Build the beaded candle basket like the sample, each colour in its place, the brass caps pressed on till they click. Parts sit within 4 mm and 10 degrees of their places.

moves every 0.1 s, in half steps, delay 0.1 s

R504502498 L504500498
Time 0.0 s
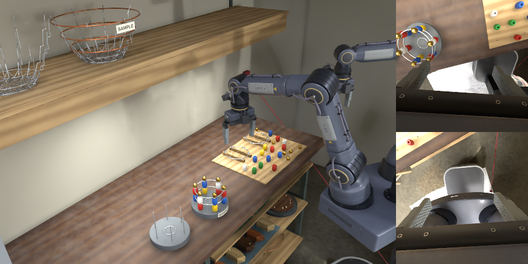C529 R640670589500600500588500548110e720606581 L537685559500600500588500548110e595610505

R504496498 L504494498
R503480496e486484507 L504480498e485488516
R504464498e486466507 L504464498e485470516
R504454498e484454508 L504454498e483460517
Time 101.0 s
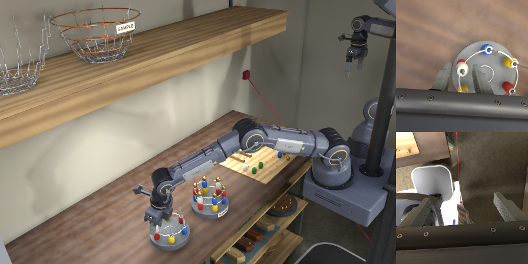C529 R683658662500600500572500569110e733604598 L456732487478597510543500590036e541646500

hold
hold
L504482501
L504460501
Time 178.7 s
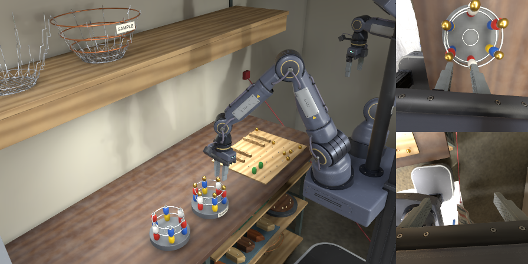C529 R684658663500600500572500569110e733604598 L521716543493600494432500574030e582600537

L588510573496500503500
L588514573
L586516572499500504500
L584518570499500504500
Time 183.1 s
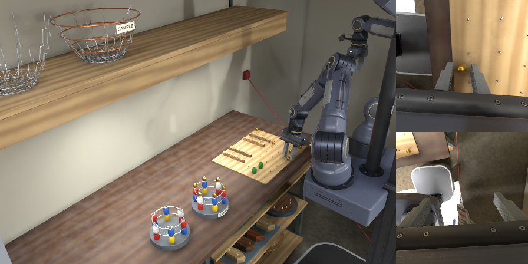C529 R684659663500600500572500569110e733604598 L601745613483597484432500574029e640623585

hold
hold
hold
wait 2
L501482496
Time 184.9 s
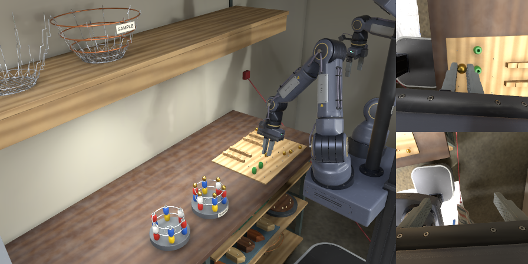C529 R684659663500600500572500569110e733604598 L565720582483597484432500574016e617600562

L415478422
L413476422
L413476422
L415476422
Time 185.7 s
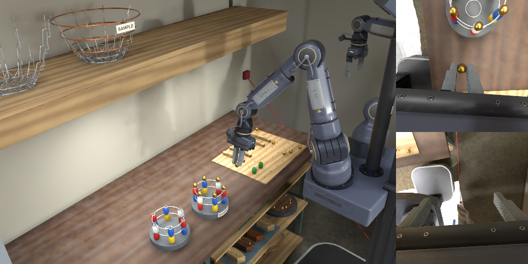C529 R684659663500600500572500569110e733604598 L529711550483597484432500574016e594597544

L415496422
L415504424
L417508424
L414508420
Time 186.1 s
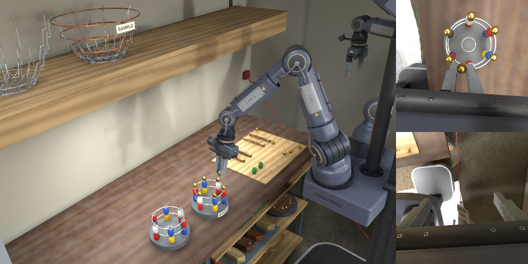C529 R684658663500600500572500569110e733604598 L511711535483597484432500574016e581601539

L414508420
L417508422
L417508422
L417510422
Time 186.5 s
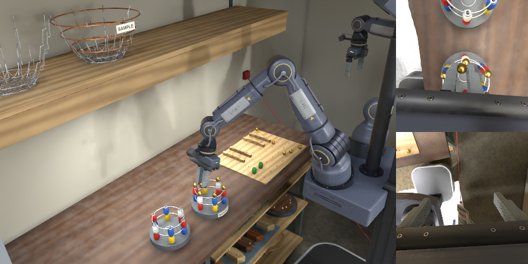C529 R684658663500600500572500569110e733604598 L491712517483597484432500574016e567608535

L415510422
L414508420
L414508420
L416508420
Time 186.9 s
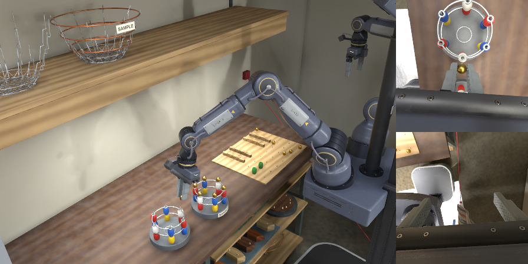C529 R683658663500600500572500569110e733604598 L475714503483597484432500574016e554620529

L417510422
L427508432
L441506446
L460502460
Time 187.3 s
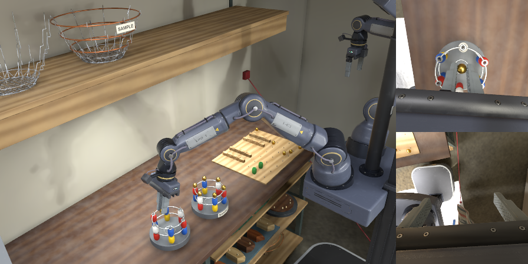C529 R683658662500600500572500569110e733604598 L459716489483597484432500574016e542636521

L477502476
L492500491
hold
L504498499
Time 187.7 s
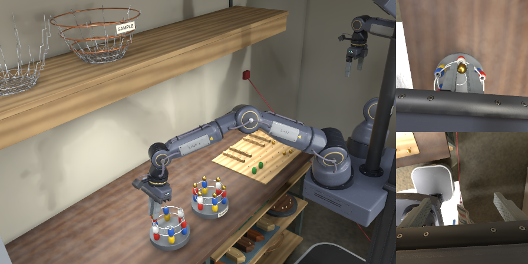C529 R683658662500600500572500569110e733604598 L456716486483597484432500574016e540641518

hold
hold
L506512501
L506526501
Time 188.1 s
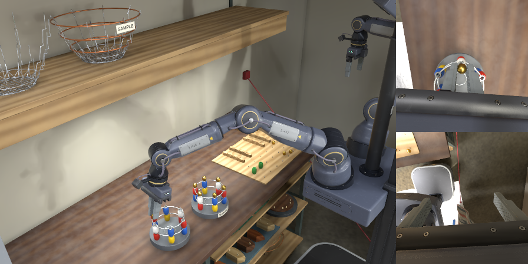C529 R683658663500600500572500569110e733604598 L456717486483597484432500574016e540641518

L506532501
L504530499
L504526499
L504524499
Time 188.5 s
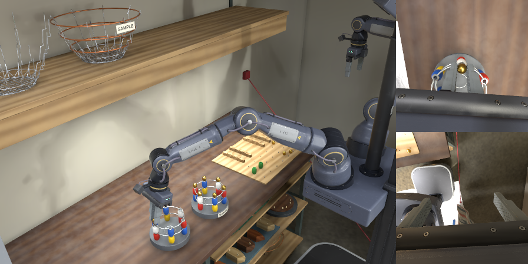C529 R683658663500600500572500569110e733604598 L456723486483597484432500574016e539643518

L504520499
L504524499
hold
hold
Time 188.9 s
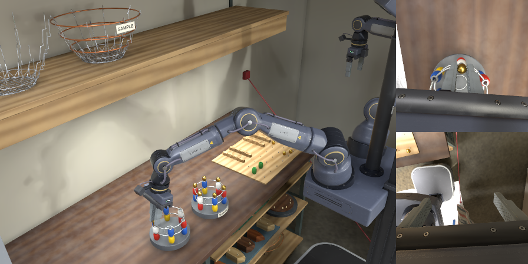C529 R684659663500600500572500569110e733604598 L456723486482597483432500574016e539644518

hold
L504512499
L504502499502500498510
L504500499502500500508
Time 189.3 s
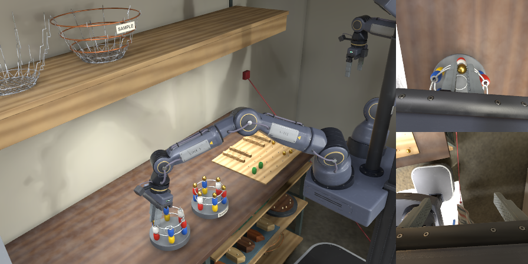C529 R684659663500600500572500569110e733604598 L456723486483597484432500574016e539644518

hold
hold
hold
hold
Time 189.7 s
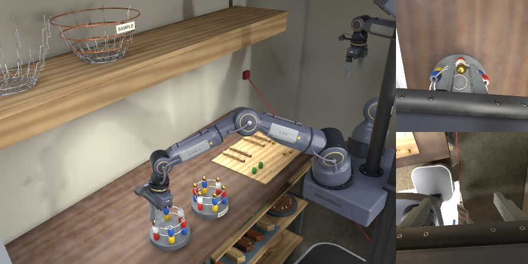C529 R683658663500600500572500569110e733604598 L456723486482597484432500574024e539643518

L506498497
L506490499503500495500
L506482499508500490500
L506480501508500490500
L506486501507500493500
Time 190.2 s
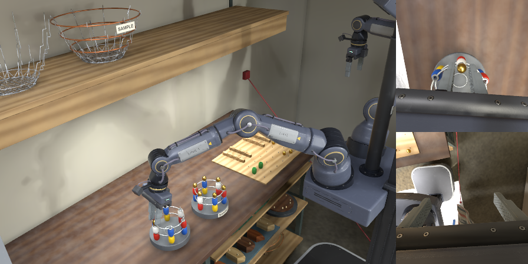C529 R683658663500600500572500569110e733604598 L456721486487598487432500574024e538646515

L507492503
hold
L506498499
L506498499500500500476
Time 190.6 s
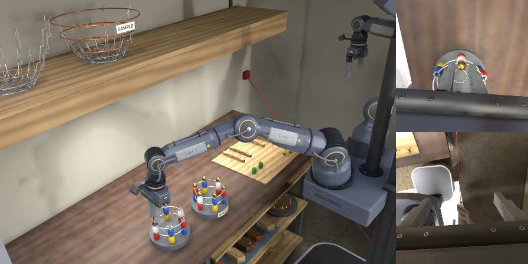C529 R683658663500600500572500569110e733604598 L456719486489599490432500574024e538647514

L506500499
hold
hold
hold
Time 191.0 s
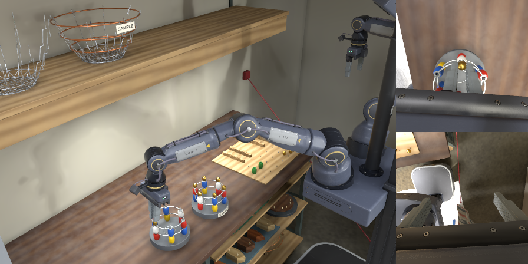C529 R683658663500600500572500569110e733604598 L456719486489599490432500574000e538647514

hold
L504502499
L504508499
L506518501
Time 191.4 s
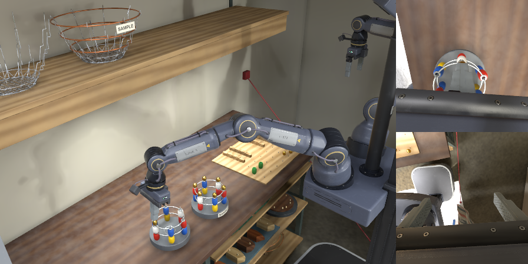C529 R683658663500600500572500569110e733604598 L456719486489599490432500574000e538648514

L506522501
L506526501
L506534499
L506540499
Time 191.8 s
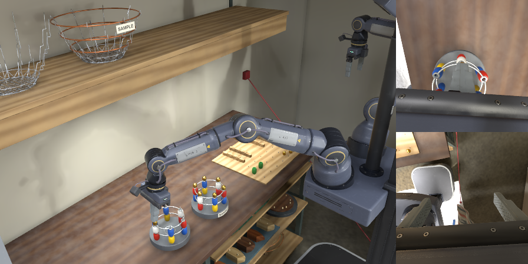C529 R684658663500600500572500569110e733604598 L456721486488599489432500574000e537648514

hold
L506540501
hold
hold
L506520501503500495530
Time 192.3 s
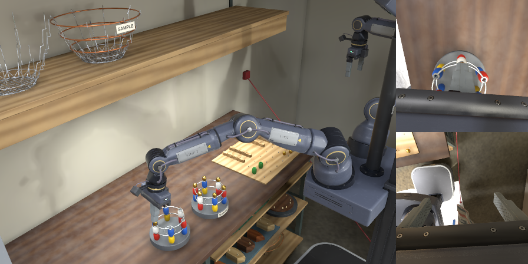C529 R684659663500600500572500569110e733604598 L456721486487599489432500574000e537648514

L511500504
L529476523
L553456545500502502500
L575458566
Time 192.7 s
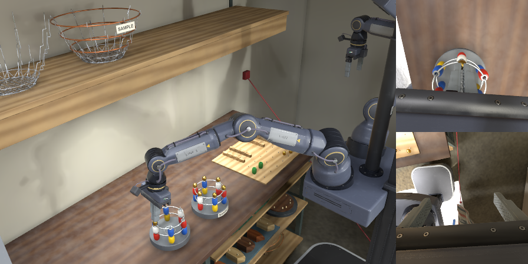C529 R683658662500600500572500569110e733604598 L458718489489599490432500574017e541638518

L589482575
L590500579
L587504576498502500500e547444557
L590504579
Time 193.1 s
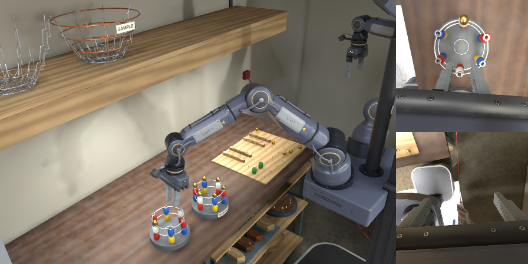C529 R683658663500600500572500569110e733604598 L475715505488599490433499574030e554619528

L590504579
L590504579
L587504578500502500500
L587504578
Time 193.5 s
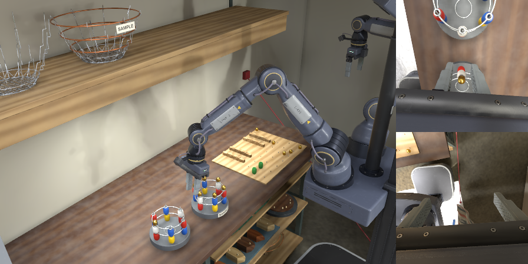C529 R684658663500600500572500569110e733604598 L493715521487599489434500575030e567609534

L588504580498502500500
L588504580
L587504578
L587502578500502500500
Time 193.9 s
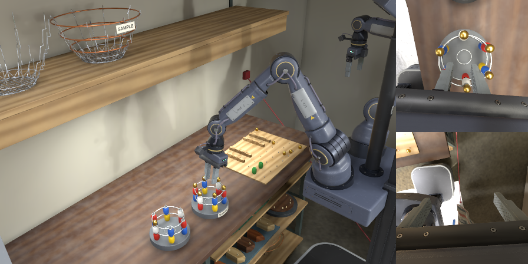C529 R684658663500600500572500569110e733604598 L511716538486598488435500576030e578602539

L588504580
L585506578498502502500
L585510576
L585514576
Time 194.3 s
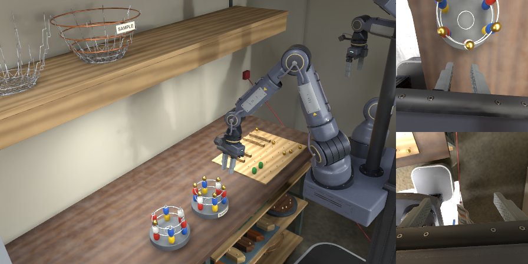C529 R684658663500600500572500569110e733604598 L528717554485598487436500577030e590599547

L585516576500502500500
L585516578
L587516578500502500500
L585516576500502500500
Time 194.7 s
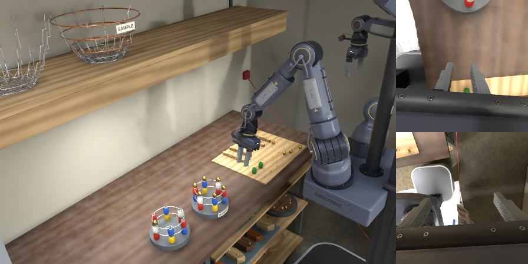C529 R684658663500600500572500569110e733604598 L546720571484598487436500577030e601600556

L585518576500502500500
L585518576500502502500
L585518578
L585516576500502500500
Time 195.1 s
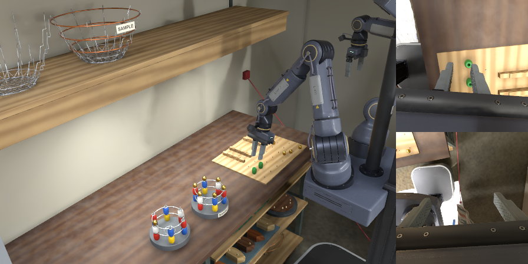C529 R684658663500600500572500569110e733604598 L563723587483598487437500578030e614603566

L583516576500502500500
L583516574500502500500
L583518574500502500500
L585518576500502500500
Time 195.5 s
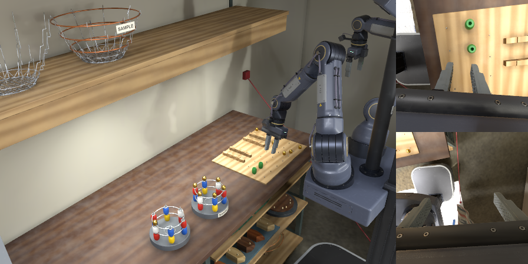C529 R684659663500600500572500569110e733604598 L580726603482597486438500579030e627609573

L585518576500502500500
L585518576500502500500
L580520571
L568524563500502500500
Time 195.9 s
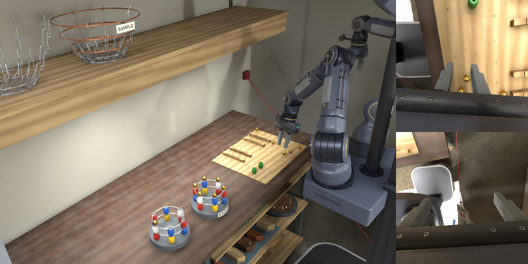C529 R684659663500600500572500569110e733604598 L598730619481597486439500579030e638616580

L558528550
L534526528
L517524513
L505514503
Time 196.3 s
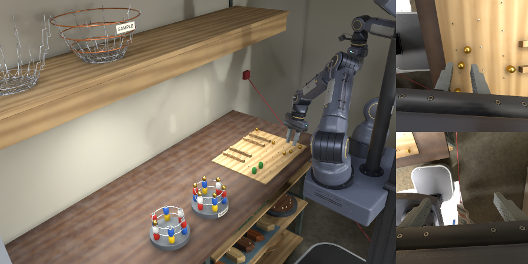C529 R684659663500600500572500569110e733604598 L608736629481597485440500580030e642623584

hold
hold
hold
L502512498
L504524497
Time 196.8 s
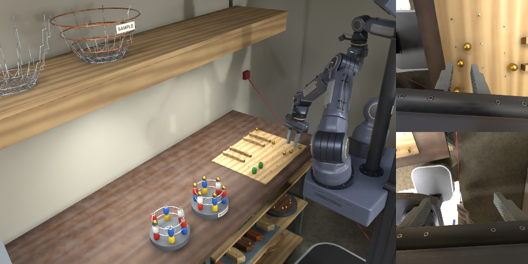C529 R684659663500600500572500569110e733604598 L608736629481597486440500580030e642624585

L504536497
L504540497
L502534498
L502522498
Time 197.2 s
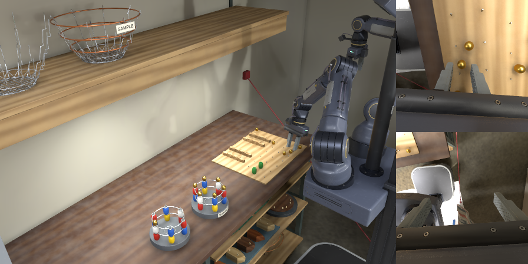C529 R684659663500600500572500569110e733604598 L609744630481597486440500580030e643628588

hold
L499504496
hold
L499502496500500502470
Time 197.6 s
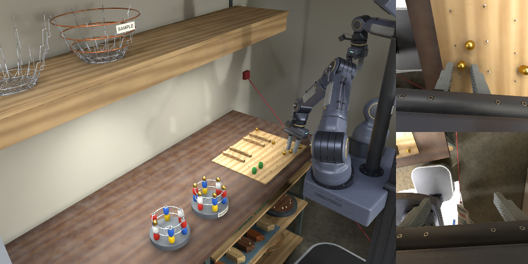C529 R684659663500600500572500569110e733604598 L609745630481597486440500580030e643629589

hold
L502500498500500500500
hold
hold
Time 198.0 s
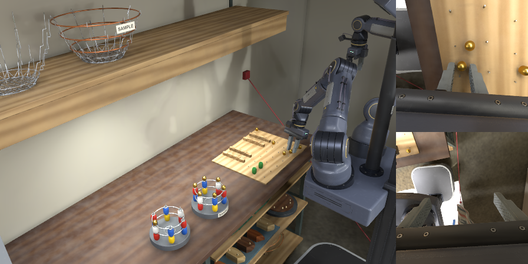C529 R684659663500600500572500569110e733604598 L609745630481597486440500580016e643629589

hold
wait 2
L499484496
L499462494
L490432488
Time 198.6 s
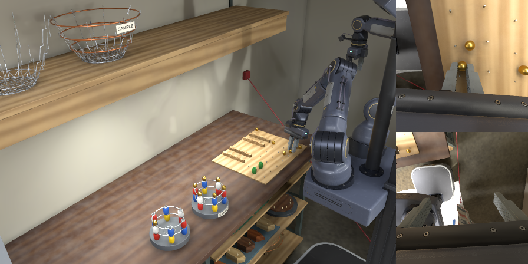C529 R684659663500600500572500569110e733604598 L609743630481597486440500580015e643627587

L473418476
L449428456
L428452438
L415470426
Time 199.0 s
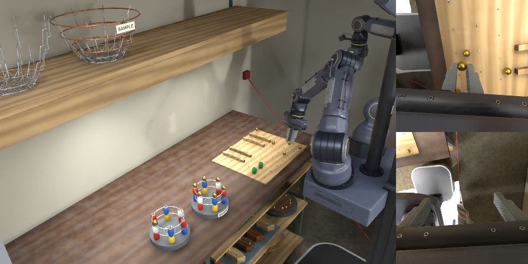C529 R684659663500600500572500569110e733604598 L602729624481597486440500580015e638615578

L413478424
L413482424
L413482424
L413482424
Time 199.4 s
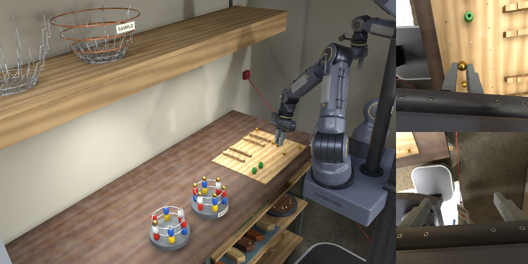C529 R684659663500600500572500569110e733604598 L584724609481597486440500580015e627607572

L413480424
L411480425
L413480424
L413482424
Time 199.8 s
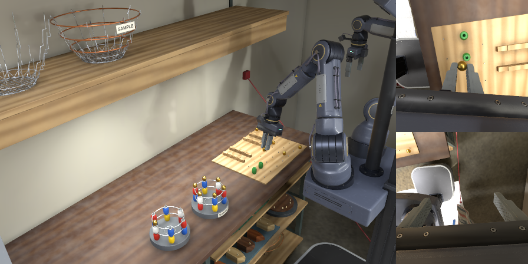C529 R684659663500600500572500569110e733604598 L565720594481597486440500580015e615602565

L413482426
L413480426
L413480424
L413480424
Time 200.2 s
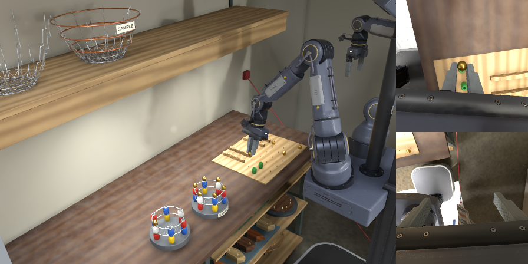C529 R684659663500600500572500569110e733604598 L547716579482597486440500580015e603599557

L415480426
L413480424
L415482424
L413486424
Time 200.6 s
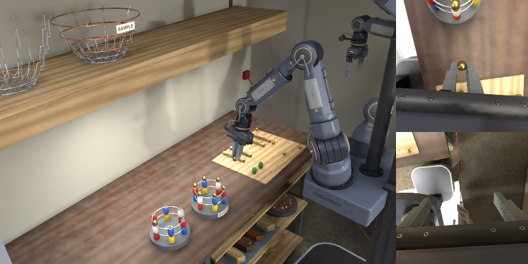C529 R684659663500600500572500569110e733604598 L529712564482597486440500580015e593599548

L413492424
L413500426
L415504426
L415508426
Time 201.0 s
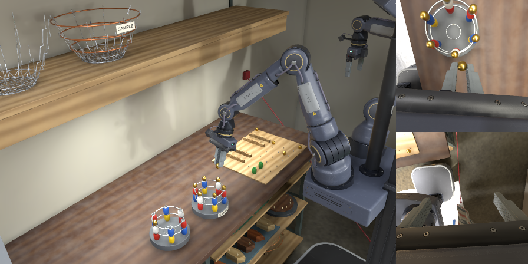C529 R684658663500600500572500569110e733604598 L511710549482597486440500580015e581602543

L413510424
L413510424
L415508424
L415508424
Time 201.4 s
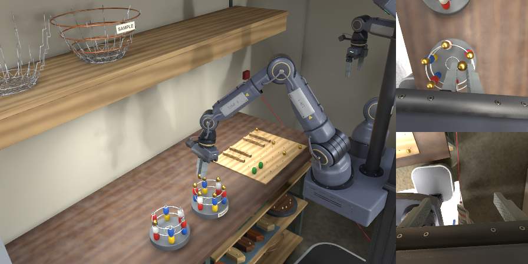C529 R684658663500600500572500569110e733604598 L490712531482597486440500580015e567609539

L415510426
L415510426
L415510424
L415510426
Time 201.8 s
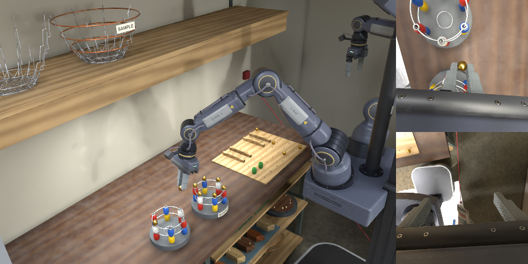C529 R684658663500600500572500569110e733604598 L474714518482597486440500580015e554621533

L418508427
L427508436
L442506448
L459504463
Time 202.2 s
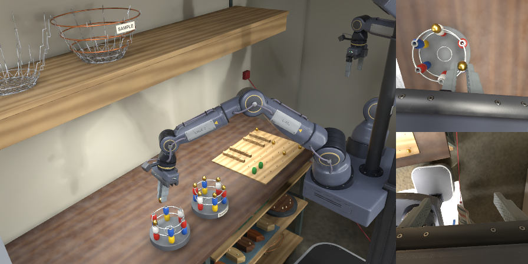C529 R683658663500600500572500569110e733604598 L458716504482597486440500580015e542636526

L477502476
L492500489
hold
hold
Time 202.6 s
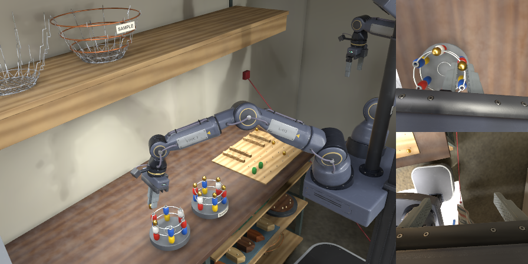C529 R683658662500600500572500569110e733604598 L452716500481597486440500580015e540641523

hold
L506502501
L508506501
L509510503498500502500
L509510503
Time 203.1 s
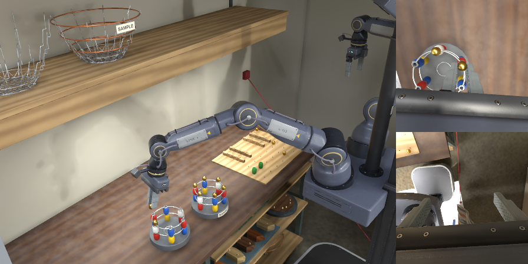C529 R683658663500600500572500569110e733604598 L453717500481597486440500580015e540640524

L509510503
L506510501
L506512501
L506512499
